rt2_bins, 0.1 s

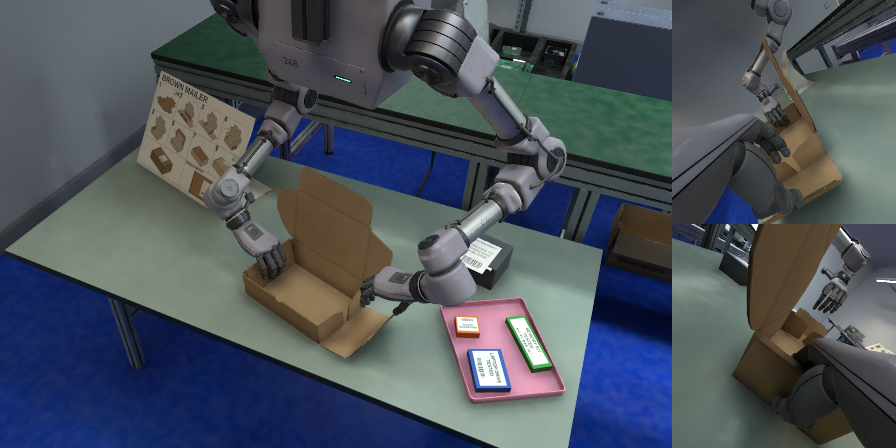R 121 -122 29, 1 19 -98, 4 98 19, 14, tips 16 38 123, 22 68 124, 5 66 125, -12 66 121, -32 66 109. L 143 220 131, -2 -23 -97, 6 97 -23, 44, tips 15 -17 124, 23 -76 125, 5 -76 125, -13 -77 122, -34 -77 110. Base. Camera 948 609 1112, -64 -41 -65, -56 83 1

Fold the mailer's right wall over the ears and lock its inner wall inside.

0 128 128 128 128 128 128 255 128 128 128 128 128 128 128 128 128 128 128 128 128 128 128 130 142 120 122 130 127 107 128 128 128 128 128 128 128 128 128 128 128 128 128 128 128 128 128 128
